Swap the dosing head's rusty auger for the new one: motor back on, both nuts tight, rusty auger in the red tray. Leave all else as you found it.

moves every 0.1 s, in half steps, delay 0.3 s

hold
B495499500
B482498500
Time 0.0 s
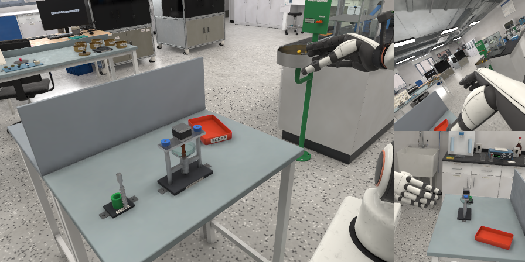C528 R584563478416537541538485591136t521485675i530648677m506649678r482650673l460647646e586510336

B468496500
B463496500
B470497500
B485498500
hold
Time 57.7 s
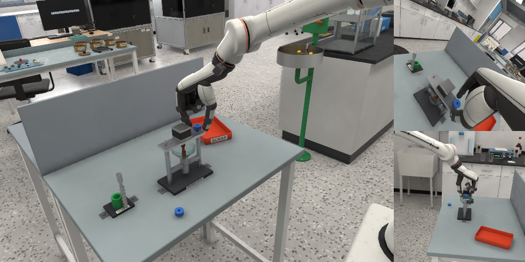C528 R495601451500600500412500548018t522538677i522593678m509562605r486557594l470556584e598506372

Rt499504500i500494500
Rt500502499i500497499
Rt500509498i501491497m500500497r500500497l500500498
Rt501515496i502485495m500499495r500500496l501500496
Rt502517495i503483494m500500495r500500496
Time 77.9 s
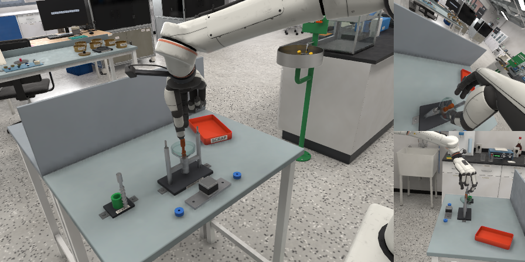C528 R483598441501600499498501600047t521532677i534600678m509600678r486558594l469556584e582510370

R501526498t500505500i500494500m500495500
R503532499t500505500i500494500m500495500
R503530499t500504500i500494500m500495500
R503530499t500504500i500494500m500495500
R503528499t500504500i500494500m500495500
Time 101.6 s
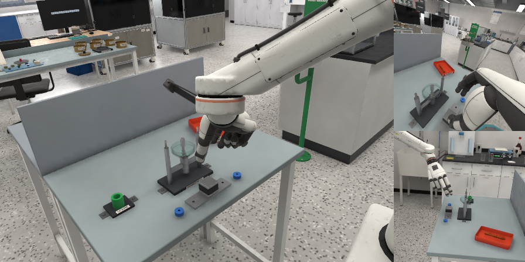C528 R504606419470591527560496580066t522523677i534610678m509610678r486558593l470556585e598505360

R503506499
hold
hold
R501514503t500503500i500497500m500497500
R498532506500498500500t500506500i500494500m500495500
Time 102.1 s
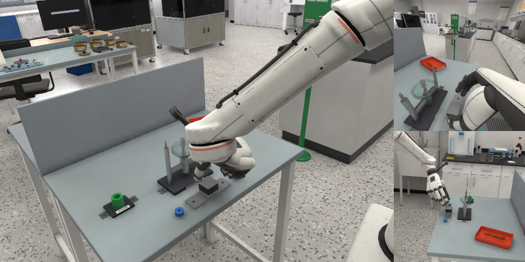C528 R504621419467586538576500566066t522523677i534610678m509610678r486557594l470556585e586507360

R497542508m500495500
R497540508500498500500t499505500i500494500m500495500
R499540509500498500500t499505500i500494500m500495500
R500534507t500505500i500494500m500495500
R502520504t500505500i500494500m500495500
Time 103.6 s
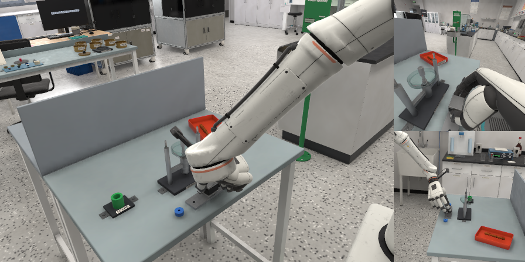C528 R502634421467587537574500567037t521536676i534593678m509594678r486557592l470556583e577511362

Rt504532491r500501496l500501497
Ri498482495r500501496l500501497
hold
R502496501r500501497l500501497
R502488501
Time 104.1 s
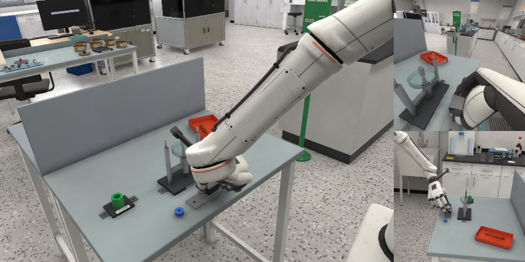C528 R502634421466587537574500567036t520537676i533593678m508594678r486557585l470557577e577511362

R502476501r499502498l500501498
R503450499
R503420499
R501396498m500486495r500502498
R500384500
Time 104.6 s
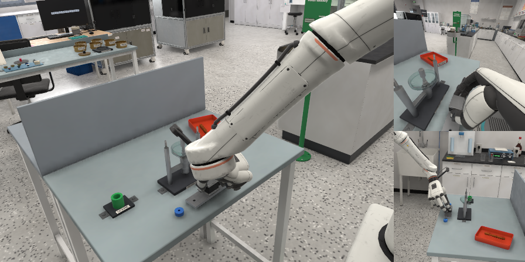C528 R502632421467587537574500567036t520537677i534593678m508594678r486559581l469559573e579510362

R501378503
R498380506
R481388524502502501500
R462404545
R442440567
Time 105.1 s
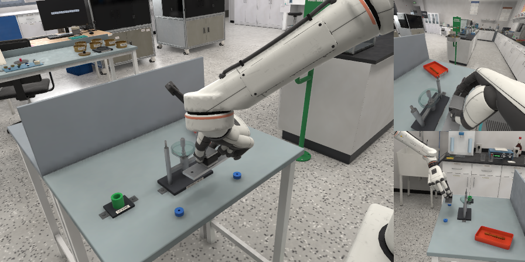C528 R502605421466587536574501567036t520537677i534593678m509594678r486561579l469559572e594505360

R432476579503502499500
R439510572502502501500
R458534551
R480534525
R496524507
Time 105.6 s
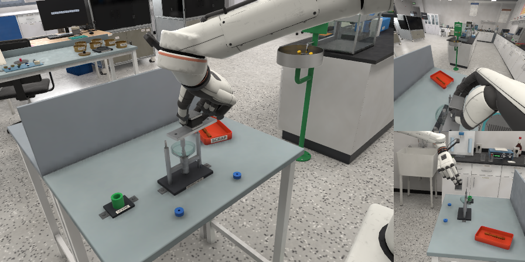C528 R491585434468587537575500566036t520537677i534593678m509594678r486561579l469559572e588507363

R504510498
hold
hold
R503498499500502500500
R503498499500504500500
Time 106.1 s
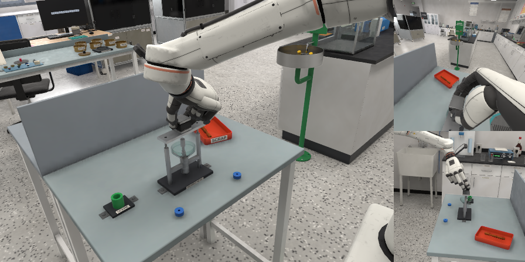C528 R485592441467587537575500566036t520537677i534593678m509594678r486561579l469559572e580510366

R501500498500504500500
R500504500
R502508501
R504508501
R506508499
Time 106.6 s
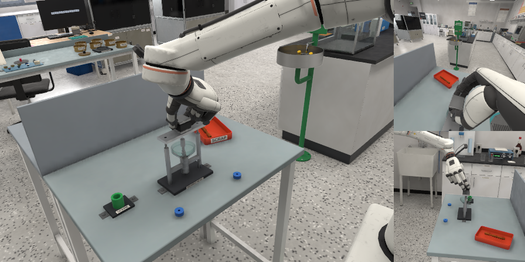C528 R485592441468587538577500564036t520537677i534593678m509594678r486561579l469559572e579511366

R503506499
R503508499
R503508499
R503508499t505532490
R503506499
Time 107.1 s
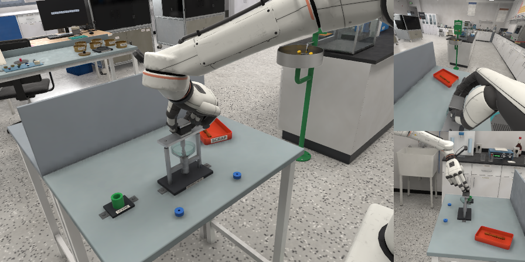C528 R485595441468587538577500564036t520537677i534593678m509594678r486561579l469559572e578511367

R504508501
R504508501
R503508499
R503508499
R503512499
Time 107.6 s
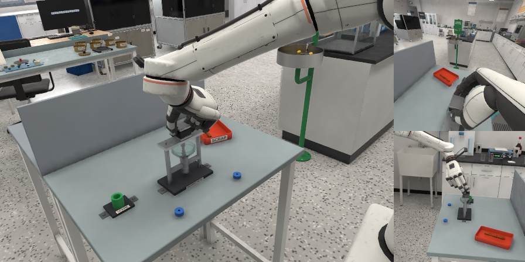C528 R485598441468587538577500564036t521537677i534593678m509594678r486561579l469559572e577511367

R503496499
hold
R502498501
hold
hold
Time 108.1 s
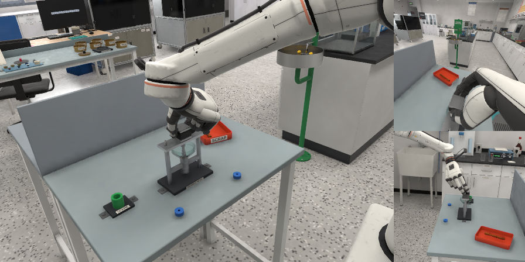C528 R485599441468587538577500564036t521537676i534594678m509594678r486561579l469559572e577511367

hold
Rt503524494i498486496m499489496
Rt501508499i499495499m500496499
R504496501t500499500i500501500m500501500
R506496499t500499500
Rt500499500i500502500m500502500
R504492498t500499500i500502500m500502500
R511478491t500496500i500507500m500505500r500499502l500499502
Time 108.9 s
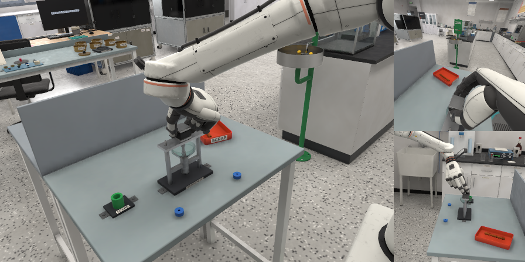C528 R485599441468587538577500564038t521535677i534594679m509595678r486561579l469559572e577511367

R517462482t500492500i500510500m500508500
R521456480t500495500i500507500r500497508l501498507
R520458482m500504500r500498506l501499505
R514476490l502497505
Rr500500503l501498504
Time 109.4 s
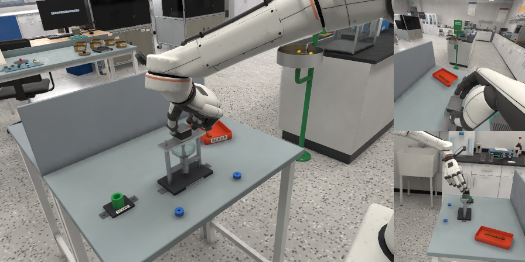C528 R486595439468587538577500564050t521530677i534602679m509601678r486560581l468558574e580510366

R502500501l501498504
Rr500500503
Rr500500503l500500502
Rt501495501i499506501m499494497r500499502
Rt500482502i495521502m498475482r500499502
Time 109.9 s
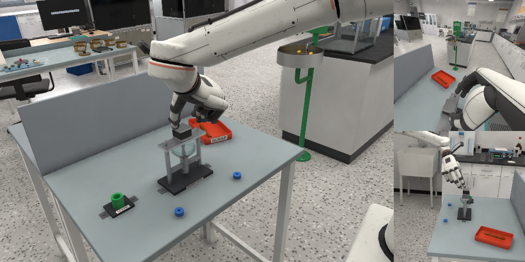C528 R489589436468587538577500564056t521528677i534605679m509605678r486558589l470555582e584508364

Rt500470501i494534500m499459454l501501500
Rt500466498i492532497m501468442r500500502l501501501
Rt500475496i492520495m502486453
Rm501497480
Rt500495499m500499492
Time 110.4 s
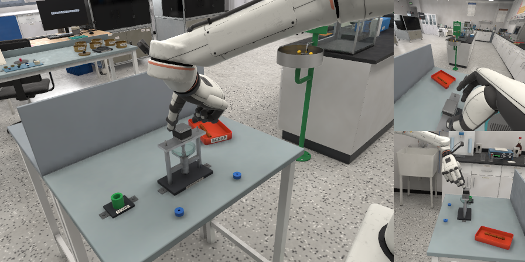C528 R489589436468587538577500564072t521509679i529628681m507576654r486557593l470555584e584508364

Rm500500496
hold
Rt500504501i500498501
R512498501501494498500t501510502i500487502
R524500500501486496500t500514502i500481502
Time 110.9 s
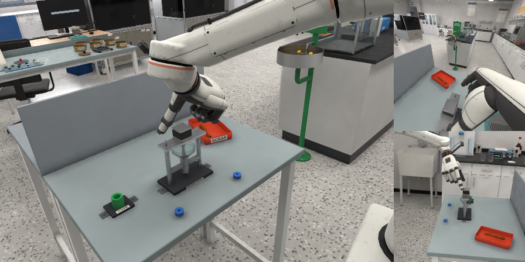C528 R489589436468587538577500564100t521484675i522648676m509561607r486557594l470555585e584509364

R540500501500476493500t500512501
R552500502501468491500i500489500
R557498502502464489500i500488500
R557498502501464488500t500502498i500488500
R557500502501462488500t500509499i500489500
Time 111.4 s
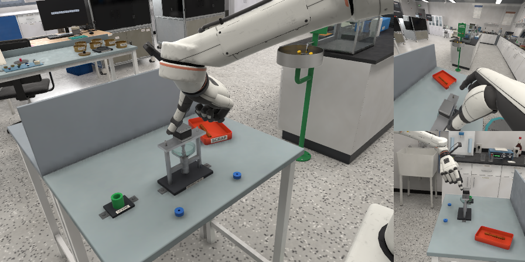C528 R493590436467588535570498572076t521498679i522630678m509562606r486557594l470555585e590506363

R554502503501464488500t500511500i500488500
R555504501502462487500t500512500i500488500
R554508503502460487500t500512500i500495500
R551514503502458487500t500511500i500495500
R547520505503454485500t500511500
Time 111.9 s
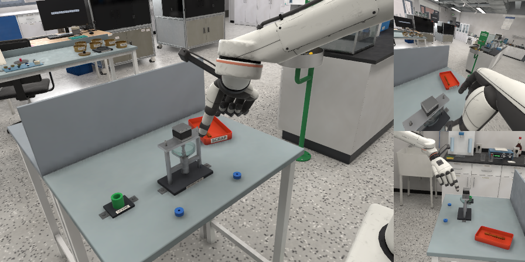C528 R507590436466591524540491591057t521509677i522612678m509562606r486557594l470555585e613503358

R540528505503452485500t500511500
R535536505501450484500t500504499i500494499m500500499r500500499l500500499
R528540505501452484500t501514497i501482496m500500496r500501496l500501497
R518542505502456487500t499500500i500499500m500501500r499500500l501500500
R511542505501460488500t500509499i500496499m500500499r500500499l500500499
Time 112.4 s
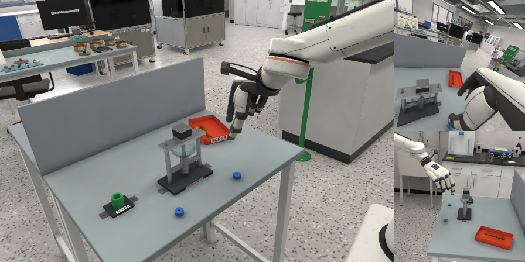C528 R520596436472595512496486599034t521527677i522603678m509562606r486557594l470555585e629505349

R505538506502466489500t500496502i499510502m500500502r500500502l500499502
R501538506501470491500l500500501
R499536504500474493500m500500502
R498534506500476493500
R498532503500478493500
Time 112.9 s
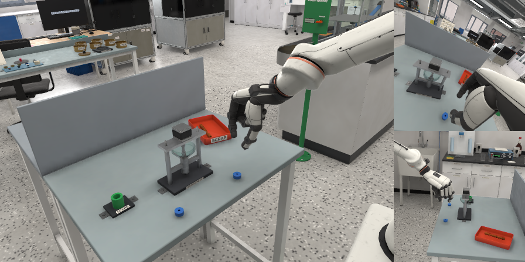C528 R525607437482598504455488589022t521535676i522596677m509562604r486557592l470555583e627505346

R498532503502478494500
R496532502502476494500
R498532503500476493500
R496534502500476493500
R496536502500474493500
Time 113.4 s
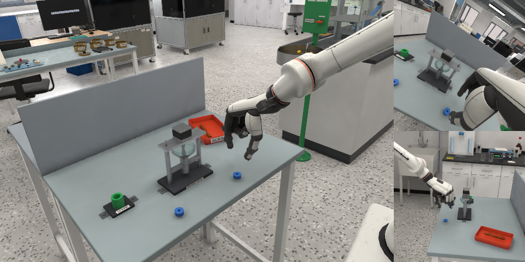C528 R525617438489599501436492576030t522531677i522602678m509562606r486557594l470555585e619504352

R496538502503472492500
R496536502503472492500
R499532502502476494500
R500518500499486497500
R500504500
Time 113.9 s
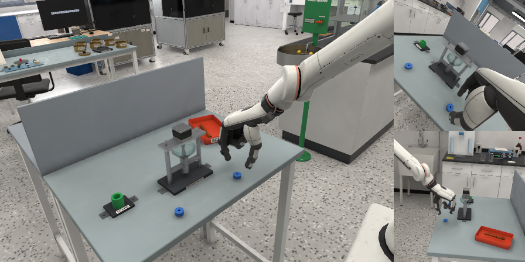C528 R524627439496600500419497558030t522531677i522602678m509562606r486557594l470555585e611503360

R500498500500500500500
hold
hold
R501512498t500504500i500498500
R501526498t500508500i500495500
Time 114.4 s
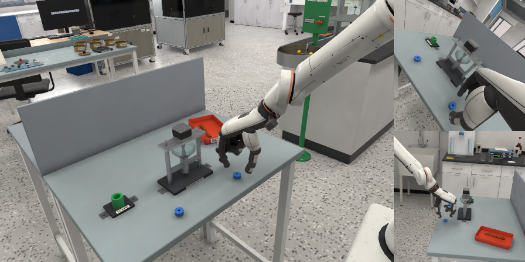C528 R524632439500600500413500548030t522531677i522602678m509562606r486557594l470556585e607504365

R501534498i500494500
R501528498t500506500i500494500
R501516498t500505500i500494500
Rt500505500i500494500
Rt500505500i500494500
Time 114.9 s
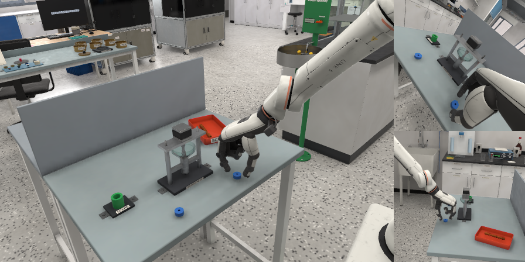C528 R524637439500600500413500549021t522538677i522598678m509562606r486557594l470556585e605504368

Rt499505500i500494500
Rt499505500i500494500
Rt500502499i500497499
Rt501507498i501493498m500500498r500500499l500500499
Rt502513496i502488496m500499495r500500496l501500496
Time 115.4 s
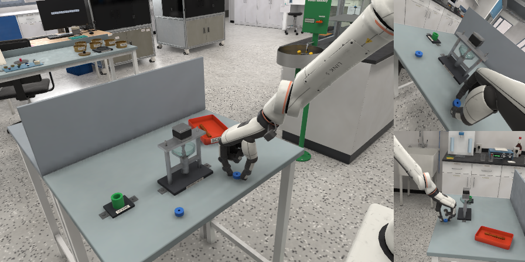C528 R524639439500600500413500549009t522545677i522590679m509562606r486557594l470556585e604504369

Rt502516495i502485495l501501496
Rm500500495r500500496l501501496
Rt501516495i502485495m500500495r500500496l501501496
Rr500500496
Rt501515496m500500496r500501496l500501497
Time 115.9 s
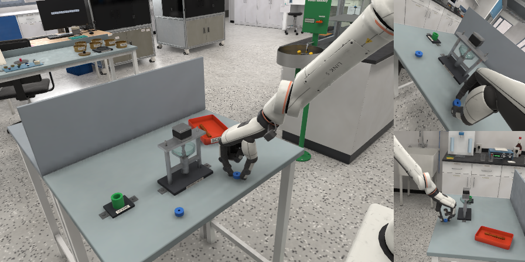C528 R524639439500600500413500549006t522546677i522587678m509561602r486557590l470556581e604504369

Rm500500496r500501496l500501497
hold
R500488500i502485496m500500496r499501496l500501497
R500472500
R498446496m500501497r499502498l500501498
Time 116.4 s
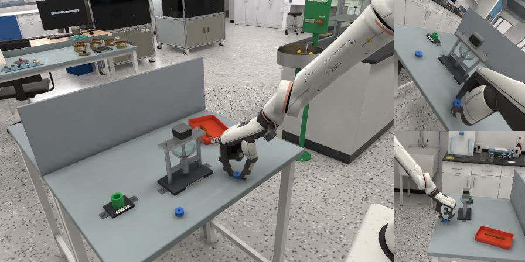C528 R524639439500600500413500549007t521546677i522587678m509562595r486558584l470558576e604504369

R495424494
R493402493m500502498r500502499
R490390493
R487382494
R481382497
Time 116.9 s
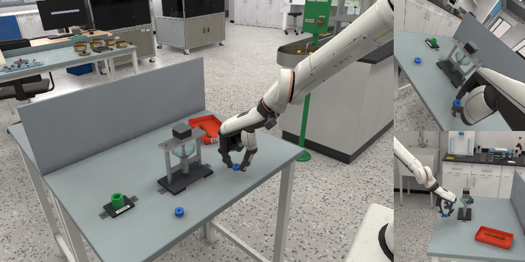C528 R523628438499600500413499549007t521546677i522587678m510562590r486560580l469559573e609503363

R461398512
R437416529
R415448546
R407478555
R419508549
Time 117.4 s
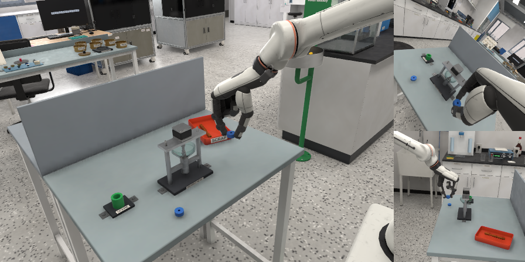C528 R518599438500600501413499549008t521546677i522587678m510564589r486561580l469559572e617503354

R438522538
R469526520
R491520506
hold
hold
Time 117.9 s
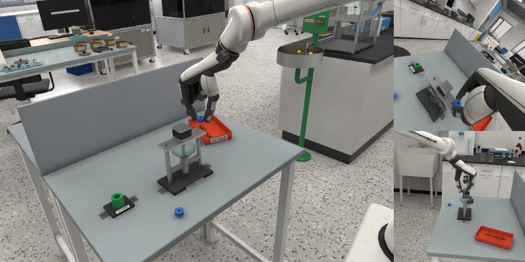C528 R496594450502600499413502549008t521546677i522587678m510564589r486561580l469559572e600505370

hold
hold
R503502499
R501506498
R501508498
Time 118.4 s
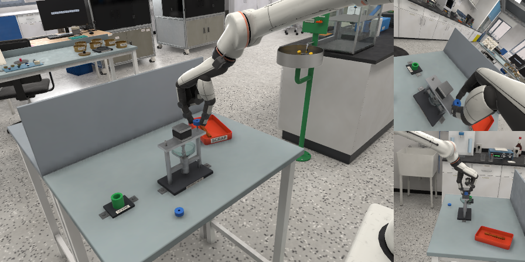C528 R495597451500600500413500549008t521546677i522587678m510564589r486561580l469559572e599505371

R501510498
R503510499
R503508499
R503508499
R503508499
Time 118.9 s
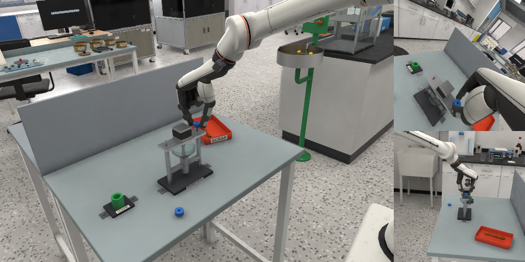C528 R495599451500600500413500549008t521546677i522587678m510564589r486561580l469559572e599505371

R503510499
R503510499
R503498499
hold
hold
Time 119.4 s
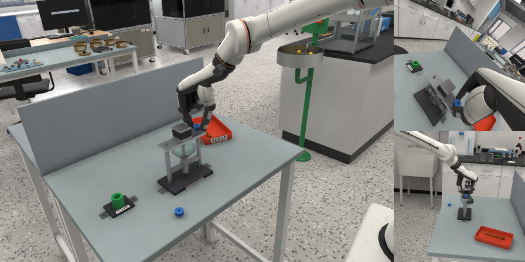C528 R495601451500600500413500549008t521547676i522587678m510564589r486561580l469559572e598506372

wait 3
R501496498t501508498i501491498
Rt500501500i500499500
R501496498t500499500i500501500
R503496492t500499500i500501500
R512498467t500498500i500502500
R523498448t501497500i500502500
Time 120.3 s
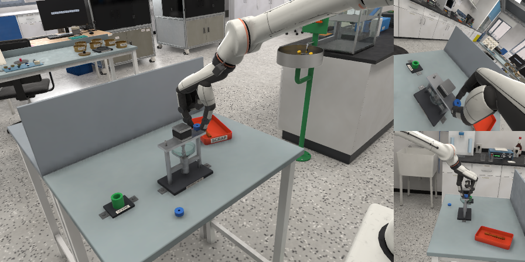C528 R495601451500600500413500549009t521545677i522588679m510564589r486561580l469559572e598506372

R525498481t500492500i500504499m500500503r500498503l500499502
R524498529t500488500i500507498m500498510r500497509l501497508
R536500551t500490500i500508498m499499508r500499507l500499506
R547498551i498504498m499500509r500499504l500499503
R495498525i499495498m500500507r500500503l500500502
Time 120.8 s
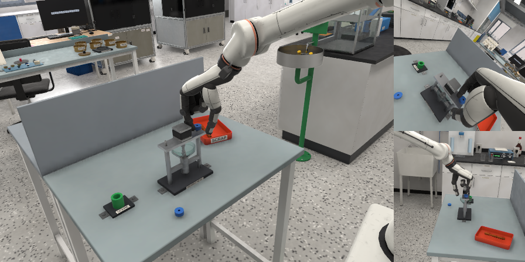C528 R498600445500600500412500548020t521539677i523598679m510564591r486559582l469558574e603504367

R440498496i500496499m500499506l501500502
R460500451i500497501m500500503r500500503l501500502
R521500427m500500502r500500503l501500502
R532496471r500500503l500500502
R514498536r500500502l500500502
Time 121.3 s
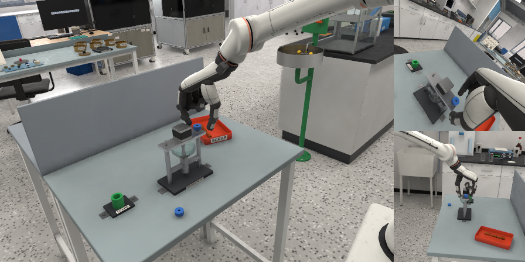C528 R495601451500600499413501548031t521531677i521604677m509562604r486558590l469557581e599506372

R523502559r500499502l500499502
R543500554i498497500
R495500525i499491499l501499501
R435498499i500493499
R459500453i500499500
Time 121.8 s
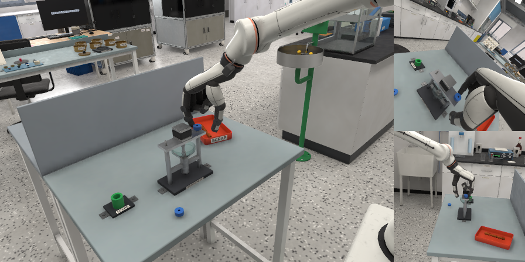C528 R501601451500600500412500548033t521531677i521608679m509562606r486557594l469556584e602505369

R522500425i500501500
R535494470
R515496535
R524502560
R542500553
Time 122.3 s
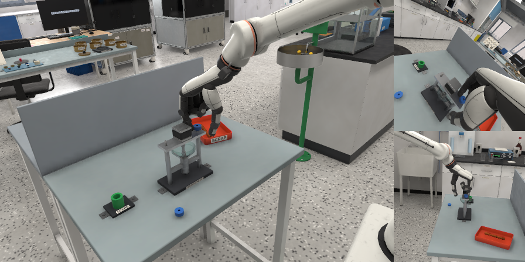C528 R499601443500600500413500549030t522531677i521603678m509562606r486557594l470555585e602504367

R494500527i499492499
R433500498i500493500
R459502453i500499500
R523498426
R535492470
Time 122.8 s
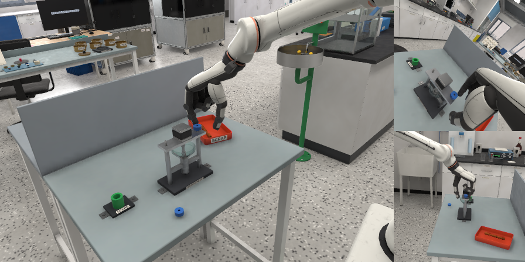C528 R499600453499600499413500548030t522531677i521602678m509562606r486557594l470555585e601505370

R515498535
R524504560
R542502553
R495500525i499492499
R435500499
